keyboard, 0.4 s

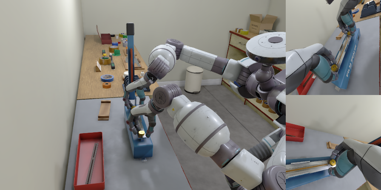R -27 600 1072, 1 100 0, -90 1 43, 36, tips 21 30 153, 34 87 155, 9 86 154. L 13 600 844, 0 100 1, 84 1 -54, 36, tips 22 -29 153, 34 -86 155, 9 -86 154. Base. Camera 708, 1 45 89, 100 -3 0

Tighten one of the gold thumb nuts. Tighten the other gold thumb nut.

R> f1 q39 x11 thumb 1 9 -1 index 0 -4 -1 middle 0 -4 -1 L> f1 w1 q38 l1 x12 thumb 1 -8 -1 index -1 5 -1 middle 0 4 -1
